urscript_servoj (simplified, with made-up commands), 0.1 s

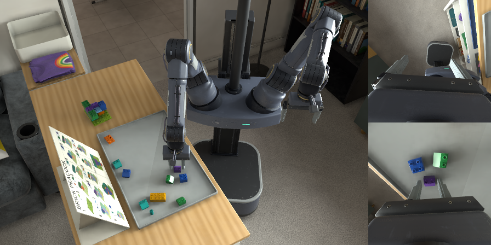R joints -14 36 -26 106 -8 39 -4, 452 -250 41, 0 0 -100, 6 -100 0, 41. L joints -13 5 1 94 -20 86 17, 387 219 309, 0 0 -100, 0 -100 0, 110. Torso joints 543. Base. Camera 1352 -136 1348, -66 -6 -75, -7 100 -1
right: servoj([-0.2521, 0.6303, -0.4529, 1.8428, -0.1341, 0.6771, -0.0756])
right: rq_move(160)
left: servoj([-0.2342, 0.0838, 0.0257, 1.6459, -0.3404, 1.5093, 0.2977])
left: rq_move(0)
set_torso([0.543])
set_base([0.000, 0.000, 0.0000])

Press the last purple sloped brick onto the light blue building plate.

right: servoj([-0.2485, 0.6373, -0.4510, 1.8452, -0.1328, 0.6658, -0.0759])
set_base([0.000, 0.000, 0.0005])
